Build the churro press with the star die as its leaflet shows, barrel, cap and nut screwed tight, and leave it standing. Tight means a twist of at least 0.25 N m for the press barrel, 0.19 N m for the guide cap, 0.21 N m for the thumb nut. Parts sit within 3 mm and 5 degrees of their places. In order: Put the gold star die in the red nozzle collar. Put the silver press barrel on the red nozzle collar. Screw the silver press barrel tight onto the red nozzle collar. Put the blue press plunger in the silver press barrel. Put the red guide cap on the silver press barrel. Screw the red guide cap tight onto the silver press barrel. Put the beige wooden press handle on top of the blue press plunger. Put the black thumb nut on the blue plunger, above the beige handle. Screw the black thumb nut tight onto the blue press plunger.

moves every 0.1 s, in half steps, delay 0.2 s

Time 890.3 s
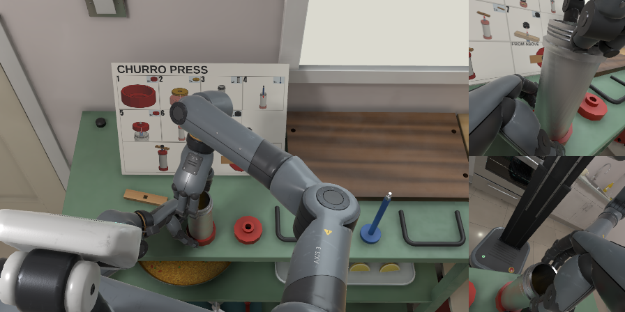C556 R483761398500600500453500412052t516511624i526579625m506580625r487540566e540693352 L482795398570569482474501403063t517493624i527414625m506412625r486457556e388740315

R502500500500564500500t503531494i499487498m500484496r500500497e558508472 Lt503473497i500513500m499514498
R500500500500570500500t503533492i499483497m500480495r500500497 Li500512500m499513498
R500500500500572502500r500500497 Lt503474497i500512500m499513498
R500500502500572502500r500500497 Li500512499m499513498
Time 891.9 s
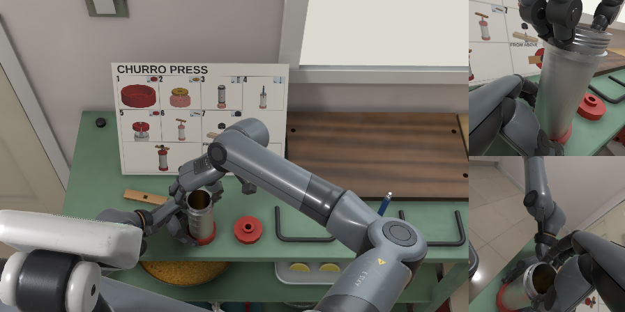C556 R483761398500600500401500489050t515513624i526578625m506579625r486543556e563695339 L482795398570569481472501404062t515491624i527416625m506411625r486457556e387740317

R502500500t500499500i500502500m500502500 Lt500502500i500498500m500498500
Rt501499500i500502500m500502499 Lt501502500i500498500m500498500
Rt501496500i500504500m500504500 Lt501505500i501494500m500496500
Rt501492500i501510500m500510500r500499504 Lt501510500i501487500m500491500r500501504
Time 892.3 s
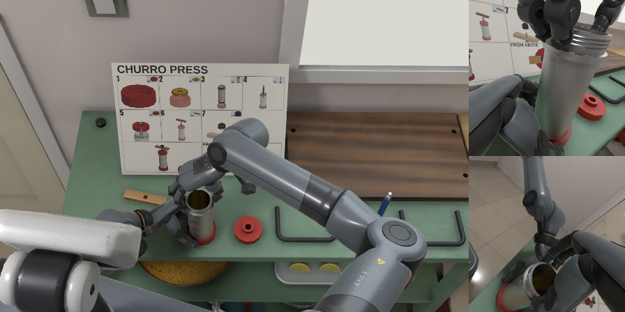C556 R483761398500600500401500490055t515510624i527581625m506581625r487541557e563695338 L482795398570569481473501404066t514494623i527414624m506409625r486457556e388740316

Rt501492500i501514500m500511500r500499505 Lt501511500i501486500m500491500r500501505
Rt501495500i501508500m500506500r500499506 Lt501507500i501489500m500495500r500501505
Ri500501500r500500505 L502498500i500497500m500500499r500501505
R500498500r500500504 Lt501500500i500502500r500501505
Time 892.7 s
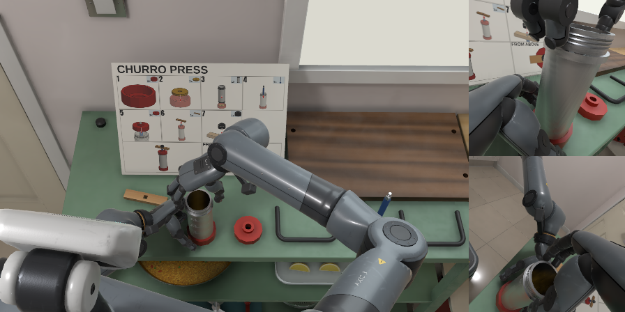C556 R483761398501600500400501490073t516503624i528593625m506591625r487540561e563695338 L482795399570569481473501404088t516505624i528401625m506400625r487458560e388740316

Lm500501500r500501504
Rr500500502 L500498500
R500496500t500501500 L500496500
R500478500 L502490500500500498500r500500501
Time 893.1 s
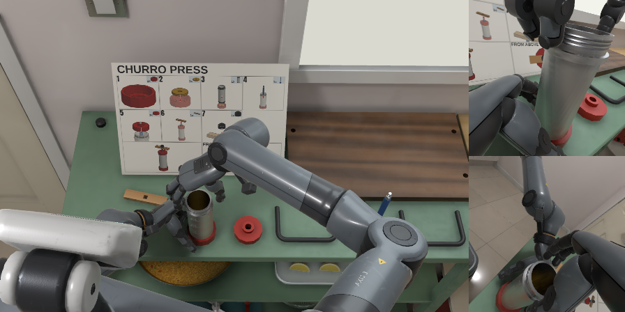C556 R483761398501600500400501490073t516502624i528591625m506591625r487540566e563695338 L482795398570569481473501404088t517505624i528401625m506401624r487459566e388740316

R502454500 L504482499499500494500
R536448498500506500500 L506476499497500494500
R581454497500512500500 L506472499497500494500
R611468496498516500500 L508472497499500492500
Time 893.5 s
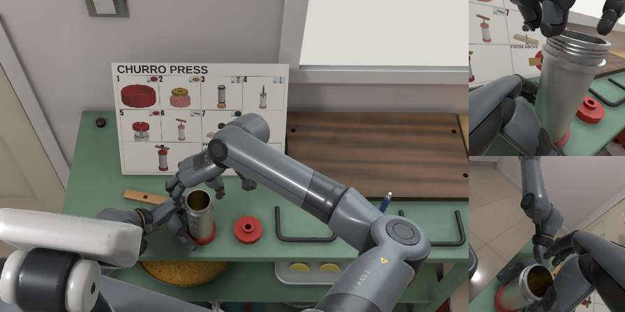C556 R484754399500600500400500491073t516502624i528591625m506591625r487540567e567691337 L483792398572567481473501404088t517505624i528401625m506401625r487459567e387740316

R623476498498518500500 L508470497499500492500
R623482496500518500500e549474441 L506472499499500494500
R621482496500516500500e545470440 L504474501499500494500
R619482499500516500500e536476446 L502484500
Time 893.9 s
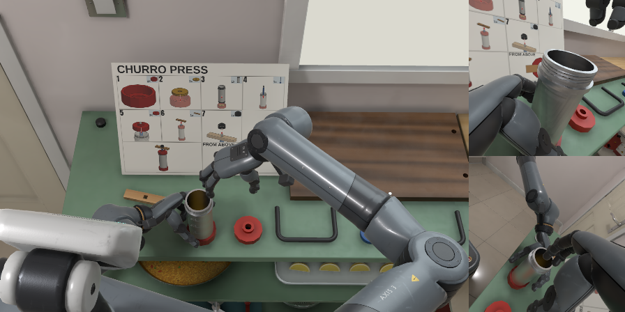C556 R508747398500600500400500503073t516503624i528591625m506591625r487540567e579686324 L484785398575563480473501404088t517505624i528401625m506401625r487459567e386739316

R619484499498518500500e528478451
R623482498498518500500e523474458 L502498500
R623482496500518500500
R621484496500518500500
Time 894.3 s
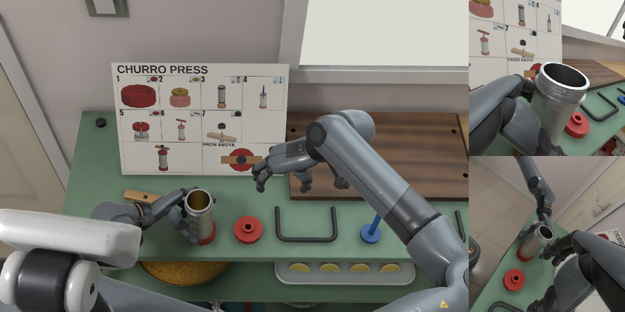C556 R535743398500600500401500516073t516503624i528591625m506591625r487540567e586681313 L485782398576562480474501404088t517505624i528401625m506401625r487459567e386739315

R621482498498518498500
R621484498498518498500
R619484497500518500500
R605490497500516500500e503488493
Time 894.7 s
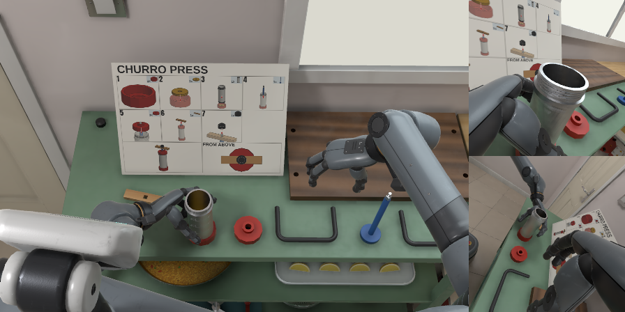C556 R562740398500600500405500530073t516503624i528591625m506591625r487540567e589678307 L485782398576561480473501404088t517505624i528401625m506401625r487459567e386740315

R585498498500514500500
R555514499500508498500
R528530499
R510526500
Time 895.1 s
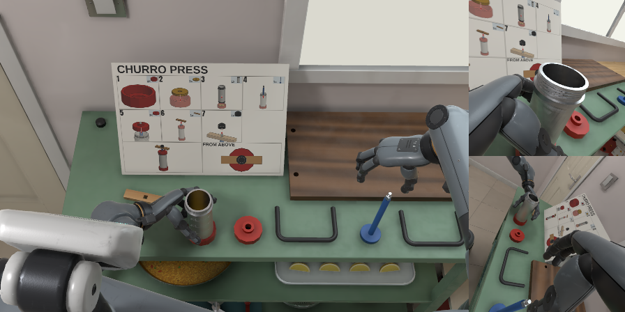C556 R583738397499600500409499541072t516503624i528591625m506591625r487540567e589677306 L485782398576562480473501404088t517505624i528401625m506401625r487459567e386740315

hold
R500502500
hold
Rt500502500m500499500 Lt500498500i500502500m500501500
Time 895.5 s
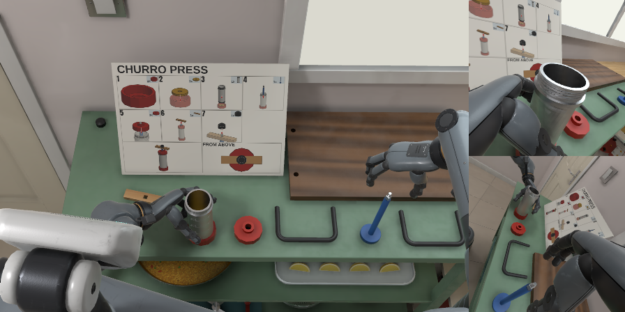C556 R585743398500600500409500541072t516503624i528591625m506591625r487540567e588679307 L485782398576561480473501404088t517505624i528401625m506401625r487459567e386740315

R500508498t500507500i499494500m500493500 L498500500t500493500i499508500m500507500
R499518496t500512500i499489500m500488500 L496500501t500488500i499512500m500512500
R497528496t500512500i499489500m500488500 Lt500489500i499512500m500512500
R500534498t500511500i499489500m500488500 Lt500489500i499512500m500512500
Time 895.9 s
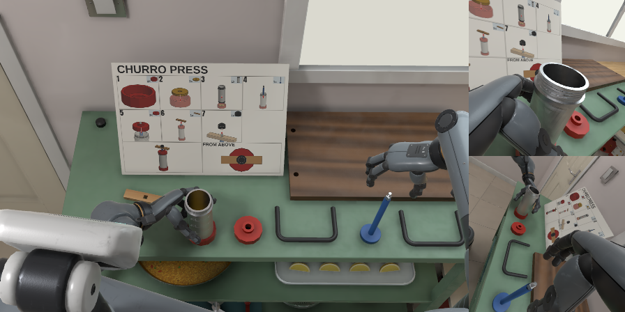C556 R585744397500600500409500541065t516506624i527588625m506588625r487540567e588679307 L485782398576561480473501404079t517501624i528406625m506405625r487459567e385740315

R500536500t500510500i499489500m500494500 Lt500489500i499512500m500512500
R500538500i499495500m500494500 Lt500490500i500505500m500507500
R500538500t500502500i500495500m500495500 Lt500497500i500505500m500499500
R500534498t500499500i500498500m500499500 Lt500493499m500504498r500500499
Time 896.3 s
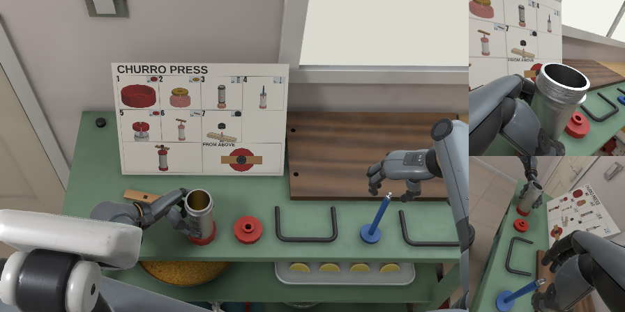C556 R585751397500600500409500541038t516520624i526574625m506575625r487540567e587683308 L484782398576562480473501404052t517488624i526421625m506418625r487459567e385740315

R498522498t501504499i500495499m500496499r500500499 Lt501480497i499510498m500511497r500500497
R500508500t500501500i500499500m500499500r500501500 Lt502468493i499516497m500517496
Rt500503499i500498499m500497499 Lr500500497
Rt500500501i500501500m500501500 Lt503467492i499517497m500519496r500500497
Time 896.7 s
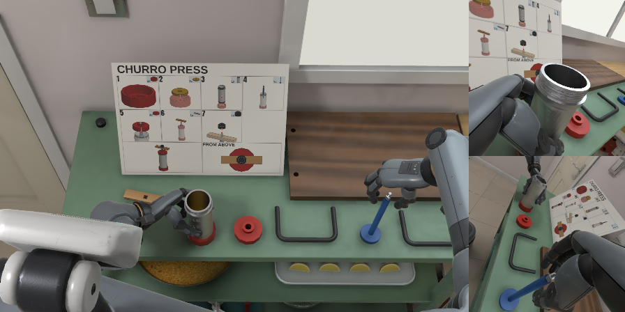C556 R585757397500600500409500541032t517522623i526570625m506571625r487540566e587686309 L485782398576562480473501404050t517487624i526422625m506419624r487459565e385740315

Lr500500497
Rm500501500r500499500 Lr500500497
Rt500504500i500497500m500495500 Lt503468493r500500497
Rt500507499i500496500m500495500 Lt503470493i499516497m500517496
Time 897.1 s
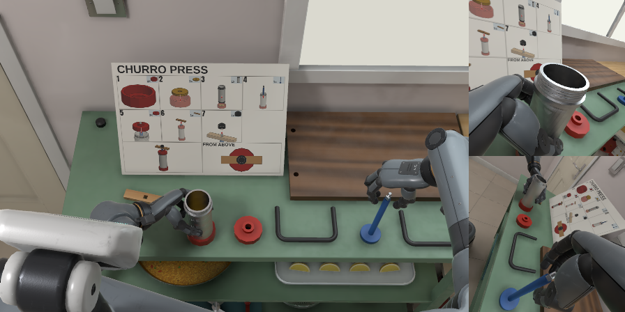C556 R585757397500600500409500541031t517523624i526570624m506571625r487541567e587686309 L484782398576562480473501404048t517486623i526423624m506420625r487459561e385740315

Ri500496500m500495500 Lt502472494i499515498r500499497
Rt500505500i500496500m500495500 Lt502474495i499514498m500515497
Rt500503500i500496500m500495500 Lt502475495i499513498
Rt500503500i500496500m500495500 Lt502476496i499512498m500514497r500499499
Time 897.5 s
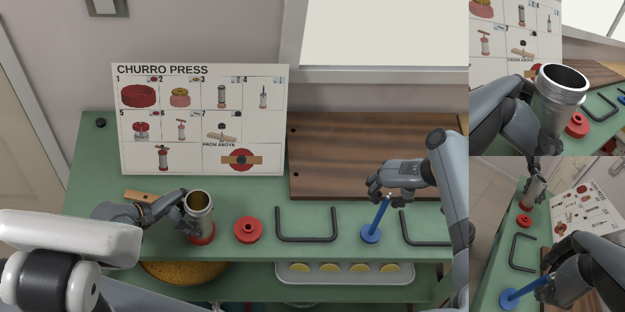C556 R585757397500600500409500541021t517529623i525566624m506566625r487540567e587686309 L484782398576562480473501404048t517486624i526423625m506420625r487459558e385740315

Rt500504500i500496500m500495500 Lt502477496
Rt500504500i500496500m500495500 Lr500499499
Rt500504500i500496500m500495500
Rt500504500i500495500m500495500 Lt502475495i499513498
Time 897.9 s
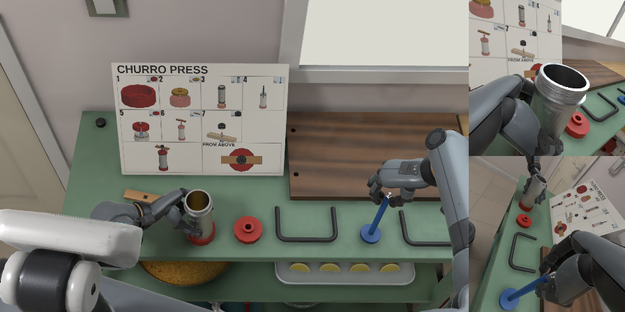C556 R585757397500600500409500541012t517533624i525562625m506559625r487540567e587686309 L484782398576562480474501404049t517486624i526423625m506420625r486458557e385740315

Rt500499500i500495500m500499500 Lt503473494m500515496
Rt500503499i500499500m500498499 Lt503472494i499514497m500516496
Rt501510497i500498499m500496498r500501498
Rt501514496i500497498m500495497r500500497
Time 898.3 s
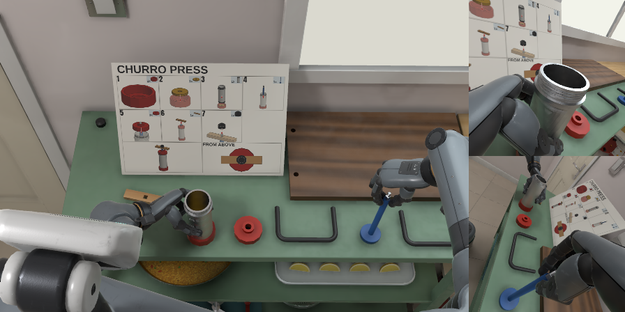C556 R585757397500600500409500541008t517533624i524558625m506556625r487540567e587685309 L484782398576562480473501404048t517486623i526423625m506420625r486457556e385740315

Ri500496498
Ri500494498m500494498r500500497
Rm500494498r500500497
R498490500t501511496r500500497
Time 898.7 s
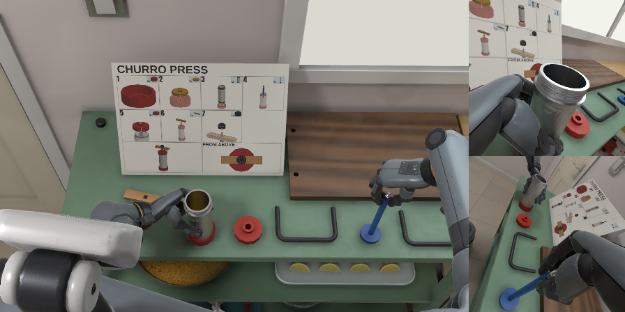C556 R585757397500600500409500541005t517536623i525559624m506556624r487540564e587686309 L484782398576562480473501404048t517486623i526423625m506420625r486457556e385740315

R494464499t501512496m500494497r500500497e507478493
R478440502i499494498r500500497e510468486
R442430503500498500500e511466480
R413432502t502513496i499493498m500493497r500501498e511466478
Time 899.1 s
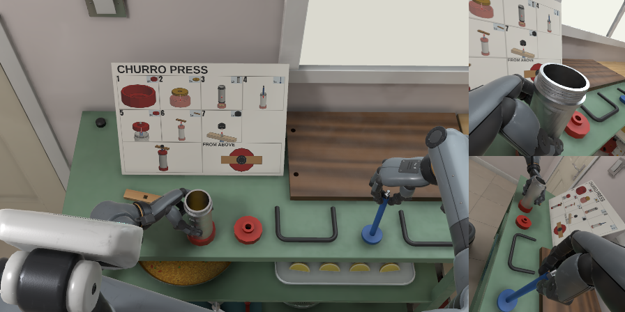C556 R584752397500600500409500541005t517536623i525558625m506556625r487540560e588682307 L485782398576562480473501404048t517486623i526423625m506420625r486457556e385739316

R401438502500498500500t502515495i499492497m500492496e508470485
R397440503500496500500e503476495
R399442502r500501499e501478504
R399442502500496502500
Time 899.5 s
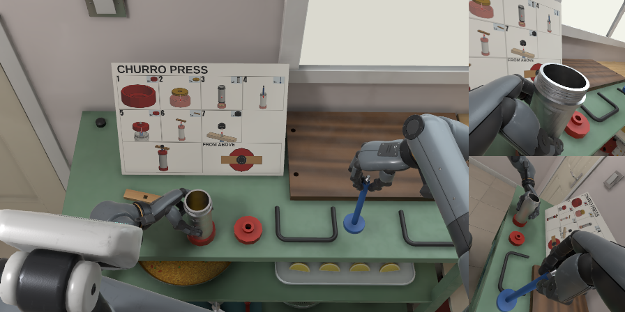C556 R565738397501600500408501539005t517536623i524558625m506556625r487541558e590675304 L484782398576562480473501404048t517486623i526423625m506420625r486457556e385739316

R397442503
R397440503500496502500
R399442504
R397444503500498500500
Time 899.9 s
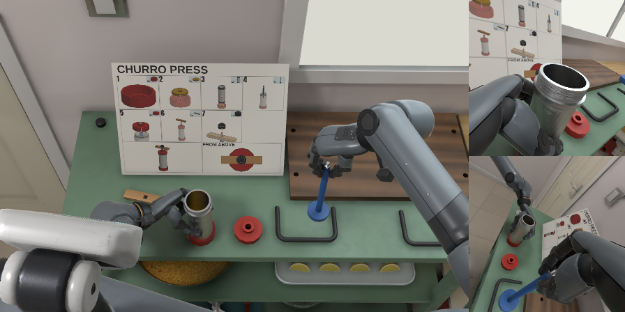C556 R543725397500600500407500537004t517536623i524558624m506555625r487542557e589672307 L484782398576562480473501404048t517486623i526423625m506420625r486457556e385739316

R395446503500496500500e488484540
R393452503e483486547
R389462504500496502500e478492554
R387474502e473496557
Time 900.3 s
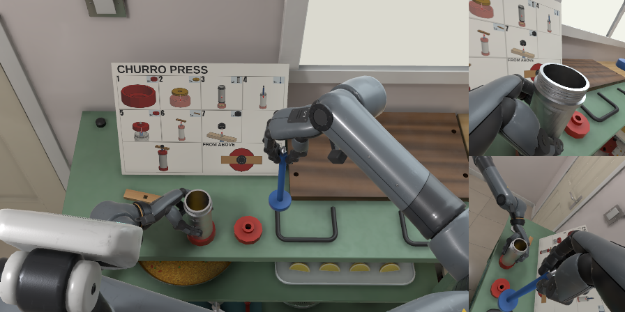C556 R520713398501600500406500534004t517536623i524558624m506555625r487542557e586669316 L484782398576562480473501404048t517486623i526423625m506420625r486457556e385739316

R385484503500498500500
R391496502500496500500
R407504501
R431512501
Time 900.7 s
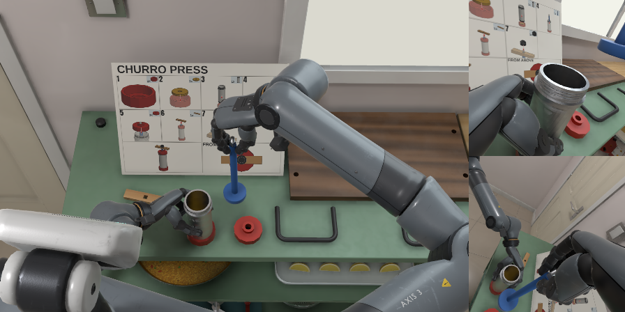C556 R496709398500600499405501532004t517536623i524558624m506555625r487542557e578669329 L484782398576562480473501404048t517486623i526423625m506420625r486457556e385739315

R460524501
R482528501
R496518499
hold
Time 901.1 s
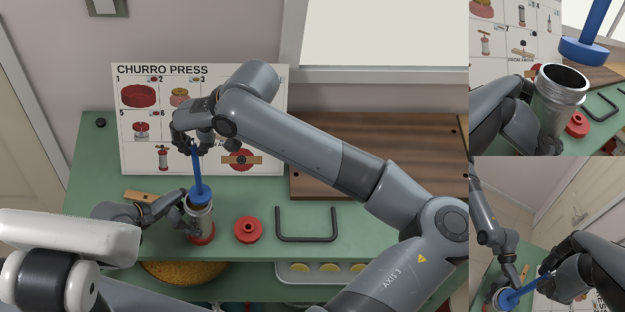C556 R483713398500600499405501531004t517536623i524558624m506555625r487542557e573671335 L484782398576562480473501404048t517486623i526423625m506420625r486457556e385739315

R500500500
hold
R498500500
R494500503
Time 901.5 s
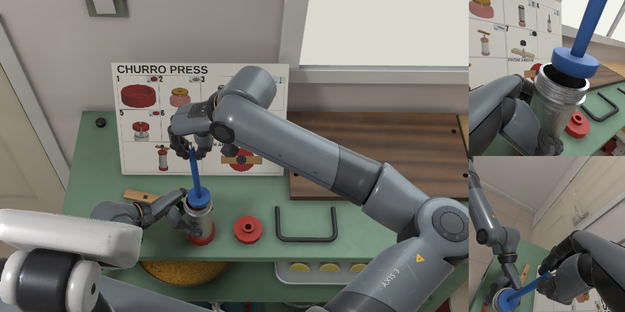C556 R482714398500600500405500532004t517536623i524558624m506555625r487542557e574672335 L484782398576562480473501404048t517486623i526423625m506420625r486457556e385739315

R492500503
R496504501
R500508500
R502508500
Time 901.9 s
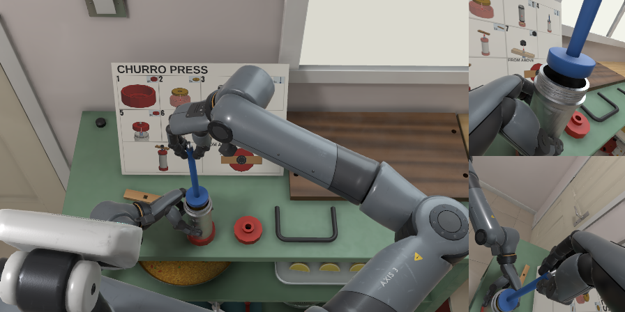C556 R481714399500600500405500531004t517536623i524558624m506555625r487542557e573672336 L484782398576562480473501404048t517486623i526423625m506420625r486457556e385739315

R500508500
R500510500e500498500
R500510500e500498500
R500508500e500498500
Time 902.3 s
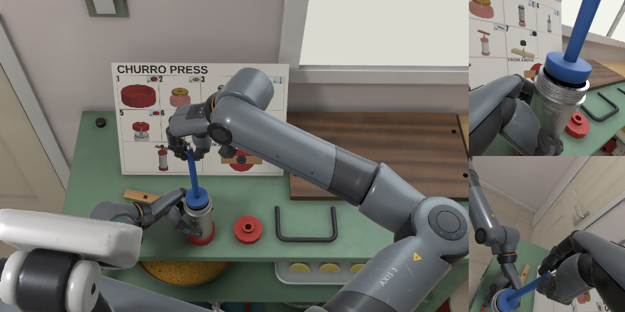C556 R481716399500600500405500531004t517536623i524558624m506555625r487542557e573673336 L484782398576562480473501404048t517486623i526423625m506420625r486457556e385739315

R500508500e500502500
R500508500
R500508498
R500504498
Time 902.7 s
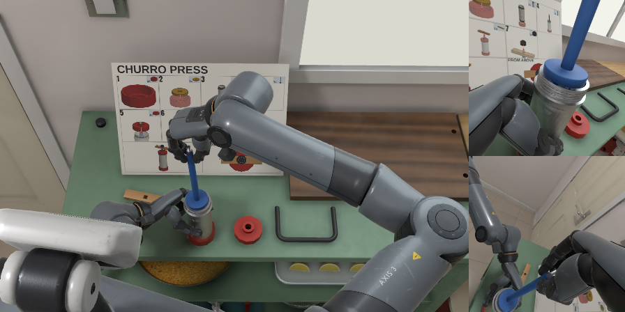C556 R481718399500600500405500531004t517536623i524558624m506555625r487542557e573673336 L484782398576562480473501404048t517486623i526423625m506420625r486457556e385740315

hold
R500500500
hold
R500510500
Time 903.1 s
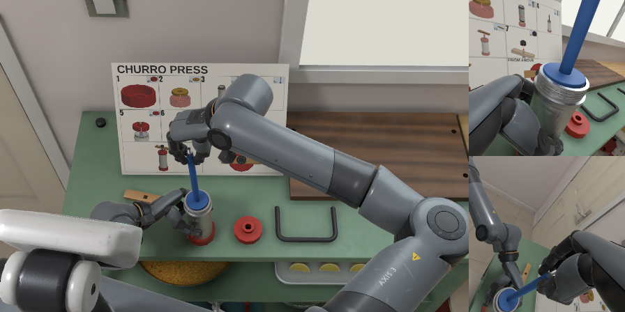C556 R481719399500600500405500531004t517536623i524558624m506555625r487542557e573673336 L484782398576562480473501404048t517486623i526423625m506420625r486457556e385740315

R500534500
R500558500
R500568500 Lt503473495m500515497
R500572498
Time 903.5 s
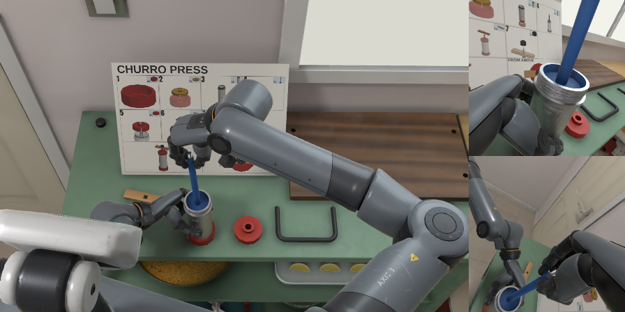C556 R481726399500600499405500531004t517536623i524558624m506555625r487542557e573677335 L484782398576562480473501404048t517486623i526423625m506420625r486457556e385740315

R500572498
R500568500
R500560500
R500546500e494514501
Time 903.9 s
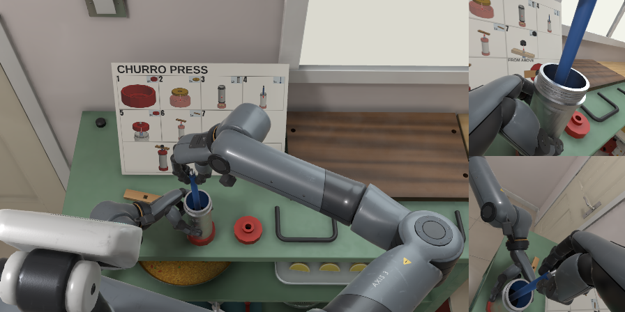C556 R481742399500600499405500531004t517536623i524558624m506555625r487542557e571684335 L484782398576562480473501404048t517486623i526423625m506420625r486457556e385740315

R500532500 Lt503474495i499513498
R500522498
R500520498
R500516500
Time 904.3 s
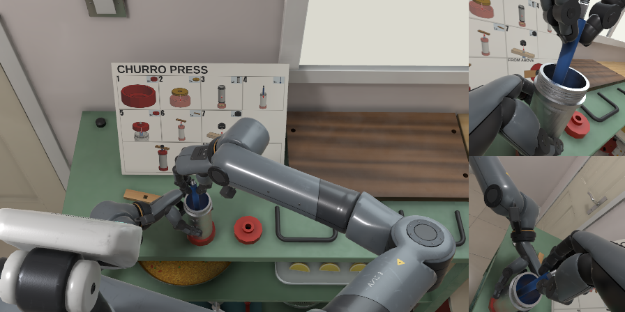C556 R481750399500600499405500531004t517536623i524558624m506555625r487542557e571687335 L484782398576562480473501404048t517486623i526423625m506420625r486457556e385739315

R500518500
R500516500
hold
hold
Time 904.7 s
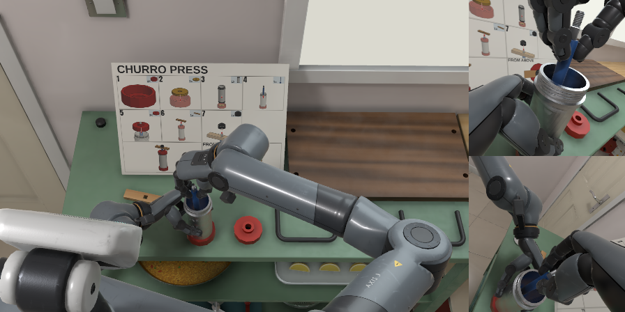C556 R481754399500600500405500531004t517536623i524558624m506555624r487542557e570689335 L484782398576562480473501404048t517486623i526423625m506420625r486457556e385739315

Rt500512496m500494497r500501499
Rt500505499i500497499m500497499
Rt500499500i500501500m500501500r500499500
Rt500499500r500499501
Rt500499500i500502500m500502500
Rt500498500i500502500m500503500
Rt500496500i500505500m500506500
Rt500489500i501511500m500514500r500499504
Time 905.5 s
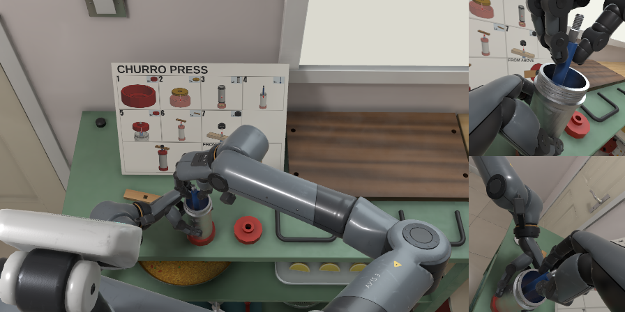C556 R481754399500600500405500531008t517534624i525560624m506557624r487542557e570689335 L484782398576562480473501404048t517486623i526423625m506420625r486457556e385739315

Rt500485500i501515500m500517500r500498506
Rt500483500i502517500m500518500r500498506
Rt500482500i502517500m500517500r500500505
Rt500482500i502518500m500517500r500500504
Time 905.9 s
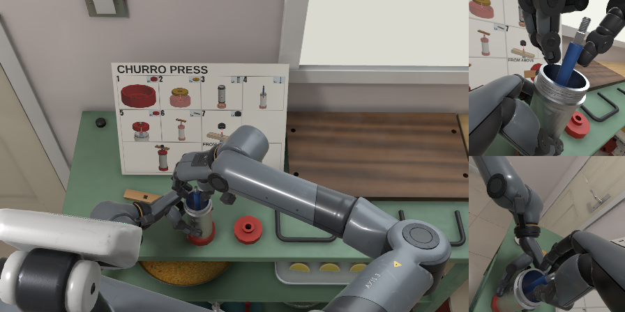C556 R481754399500600500405500531034t517522624i526572625m506572624r487540562e570689335 L484782398576562480473501404048t517486623i526423625m506420625r486457556e385739315

Rt500481500i502518500m500518500
Rt500483499i501514500m500517500
hold
Ri500505500
